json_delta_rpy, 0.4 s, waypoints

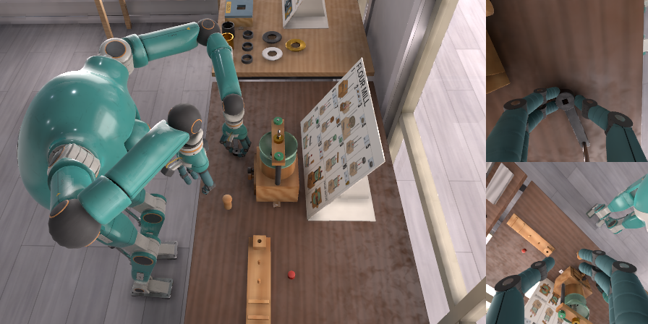R 383 -253 341, 0 1 -100, -73 69 0, 36, tips 0 -27 145, 12 26 146, -12 26 146. L 448 125 16, -1 0 -100, -96 28 1, 20, tips 0 18 144, 12 -18 146, -12 -19 146. Base. Camera 549 -874 1221, -5 62 -79, 100 3 -3

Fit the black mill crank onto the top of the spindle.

{"right": {"position": {"x": 0.0, "y": 0.0, "z": -0.1}, "thumb": {"thumb_x": 0.0, "thumb_y": -0.7, "thumb_z": -0.1}, "index": {"index_x": 0.0, "index_y": -0.1, "index_z": 0.1}, "middle": {"middle_x": 0.0, "middle_y": 0.1, "middle_z": -0.1}}, "left": {"position": {"x": 0.0, "y": -2.1, "z": 38.8}, "rotation": {"roll": 0.4, "pitch": -0.2, "yaw": 5.3}, "grip": 0.04, "thumb": {"thumb_x": 0.0, "thumb_y": -23.2, "thumb_z": -10.8}, "index": {"index_x": 0.0, "index_y": 18.0, "index_z": -7.0}, "middle": {"middle_x": 0.0, "middle_y": 19.1, "middle_z": -7.1}}}
